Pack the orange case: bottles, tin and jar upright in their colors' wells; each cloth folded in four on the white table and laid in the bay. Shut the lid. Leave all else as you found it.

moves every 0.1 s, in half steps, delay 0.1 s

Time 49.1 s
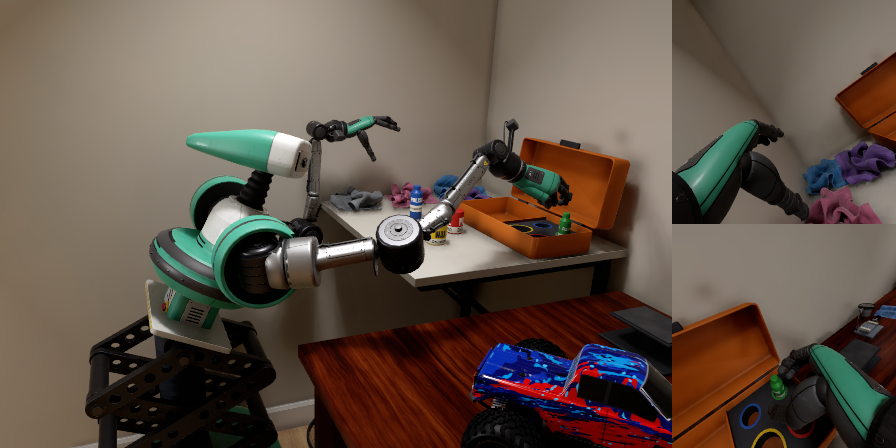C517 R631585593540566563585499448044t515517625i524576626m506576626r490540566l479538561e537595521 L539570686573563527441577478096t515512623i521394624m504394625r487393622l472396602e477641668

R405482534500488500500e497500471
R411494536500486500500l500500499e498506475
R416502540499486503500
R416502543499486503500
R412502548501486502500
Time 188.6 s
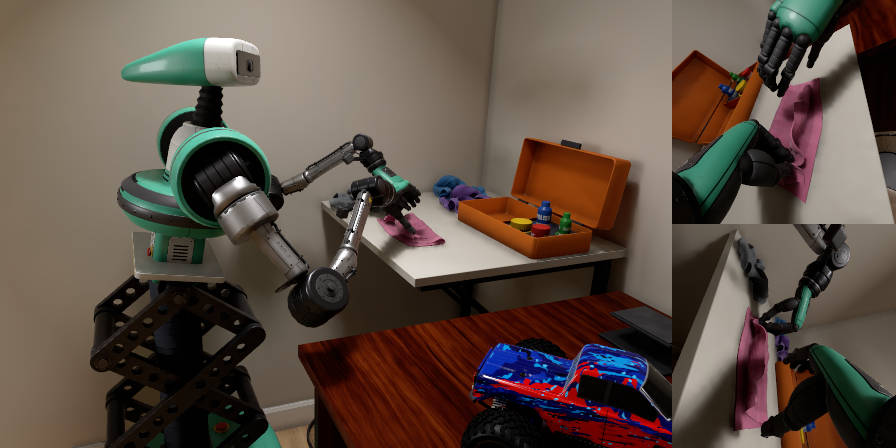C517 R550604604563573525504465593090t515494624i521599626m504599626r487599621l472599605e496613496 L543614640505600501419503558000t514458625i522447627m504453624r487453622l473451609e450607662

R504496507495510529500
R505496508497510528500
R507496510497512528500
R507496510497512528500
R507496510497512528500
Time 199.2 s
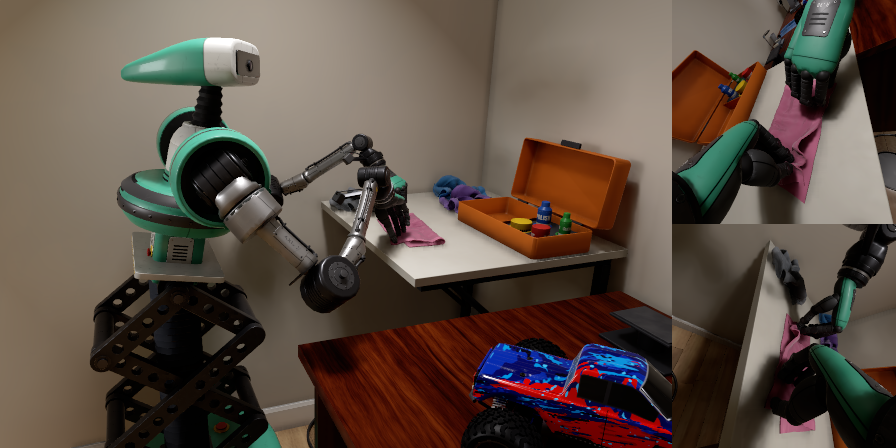C517 R540617604536593504506494600028t515525624i521568625m504568625r487569621l472571609e502611508 L543614640505600501419503558000t514458625i522447627m504453624r487453622l473451609e450607662

Rt500504500m500495500r500496500l500495500
Rt500504500i500493500m500494500r500496500l500494500
R502510496r500496500l500494500
Rt500504500i501492499m500494499r500496500l500494500
R502510496497500499500t500504500i501490499m500494500r500495500l500494500
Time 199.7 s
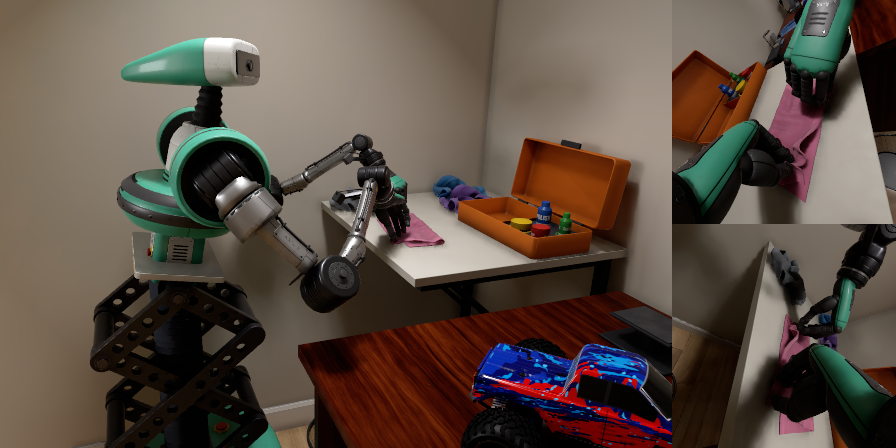C517 R540616605536593504506493600016t515531624i520564627m504560626r488562621l472561609e502611508 L542614640505600501419503558000t514458625i522447627m504453624r487453622l473451609e450607662

Rt500504500m500495500l500494500
Rt500504500i500491499m500495500r500495500l500494500
Rt500504500i500490498m500494499r500495500l501494500
Rt500504500i500490498m500495500r500495500l501494500
R501510497t500504500i500491498m500495500r500495500
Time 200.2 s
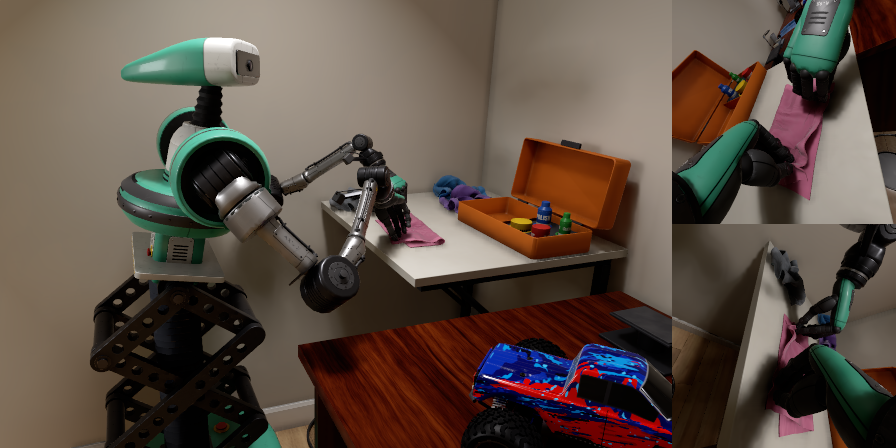C517 R540616605537593504506493600003t515536624i521557627m504552625r487556621l472553610e502611507 L543614640505600501419503558000t514458625i522447627m504453624r487453622l473451609e450607662

Rt500505500i500492498m500496500r500495500
Rt500505500i500494499r500495500
Rt500506500i499497499r500496500
Rt500508499r500497500
Rt501506498i499494498
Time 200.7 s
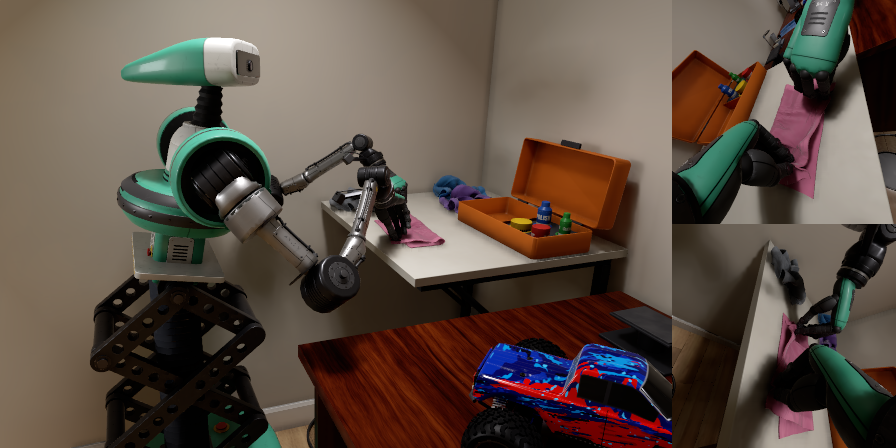C517 R541616604537593504506493600000t514539626i521552626m504547625r487548622l473549610e502611508 L543614640505600501419503558000t514458625i522447627m504453624r487453622l473451609e450607662

R501510497t502512496i500491497m501497499
Rt503517494i499488496m501496498
Rt503518493i499488495
Rm500496498
R501510497
hold
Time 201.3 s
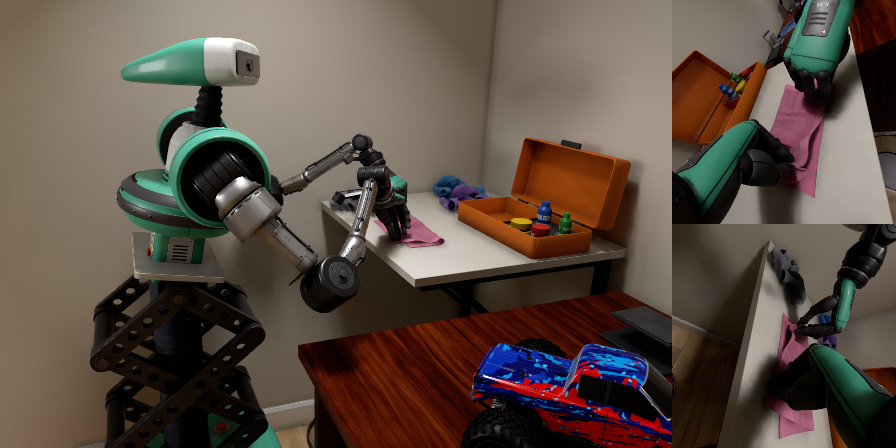C517 R540616604537593504506493600000t515541625i522552626m504546625r487547622l473549610e502611508 L543614640505600501419503558000t514458625i522447627m504453624r487453622l473451609e450607662

hold
hold
hold
hold
hold
hold
R499510498
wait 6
R501504497 L501496502498500501500
R502496496 L503490501
R507482496 L506484501
R511468495t501513495i498489496m500497498 L507478503
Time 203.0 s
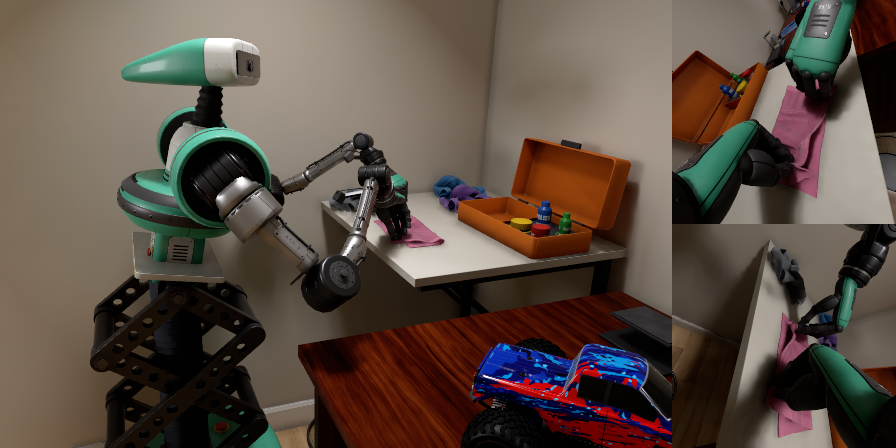C517 R541615604536593503506494600000t515542624i522552626m504546625r487547622l473549610e503610508 L543612640504600501419503558000t514458625i522447627m504453624r487453622l473451609e451606662

R518464495t501509497i498491497m500498499 L508476505
R523468495t501507498i498492497m500499499 L509476503
R521476496t501507498 L508484502
R517486496 L506490501
L503496501
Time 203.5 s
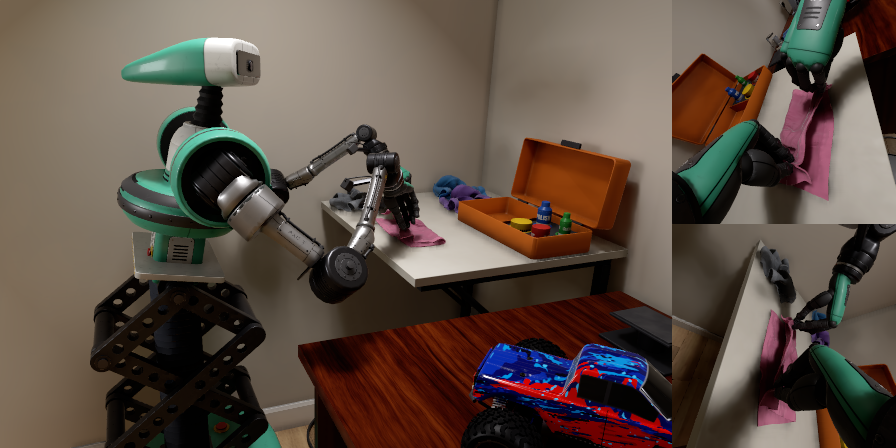C517 R546608603536593503506494600000t514540625i521549625m504546625r487547622l473549610e506607510 L545608641504600501419503558000t514458625i522447627m504453624r487453622l473451609e454603662

hold
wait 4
R500502500
hold
hold
hold
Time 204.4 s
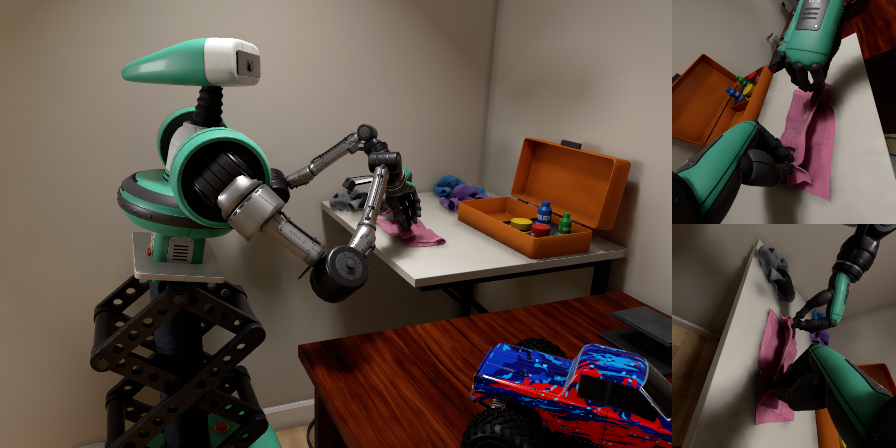C517 R547608603537593503506494600000t514540625i521549625m504546625r487547622l473549610e506607510 L546607641504600501419503558000t514458625i522447627m504453624r487453622l473451609e454602662

R504494499 L503498501502502499500
R510486501 L506492501
R518480502500498500500 L508486502502502496500
R524474504 L514482503503504493500
R532468505500498500500 L519480504505506492500
R538462506502496499500 L522476505505506492500
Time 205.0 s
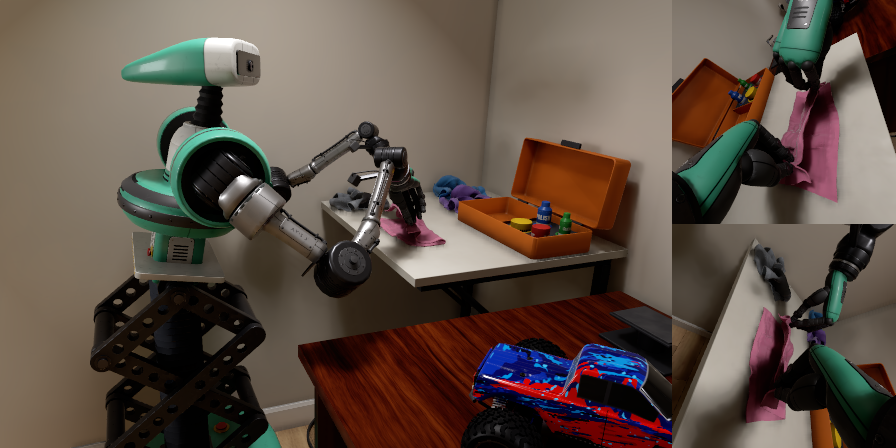C517 R551603604536593503505494600000t514540625i521549625m504546625r487547622l473549610e509603513 L548605641508600503420504560000t514458625i522447627m504453624r487453622l473451609e457600662

R542464509503496501500 L525476505503506491500
R544468509 L526478507503506491500
R546470513500498500500 L528480506
R549472513t502511497i500494498m501498499 L529482507
R549474513t502510497 L530482509
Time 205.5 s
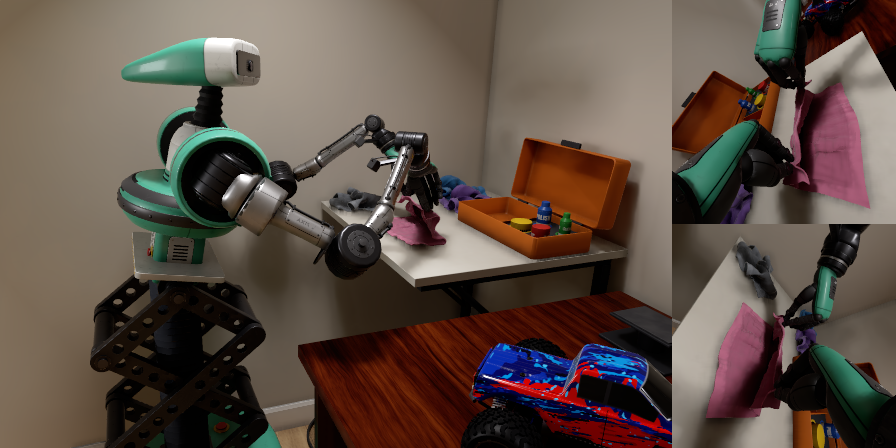C517 R563595607536593505502494600000t514540625i521549625m504546625r487547622l473549610e514595520 L556599643514599505423507564000t514458625i522447627m504453624r487453622l473451609e462594660

R548476514t502511496 L532484508
R542482513t501512496i499492497m500497499 L526488507
R533486510t501514495 L520492506
R522490507t502515494i498491496m500496498 L514494503
R515494505t501509497i499493498m500497499 L509494503
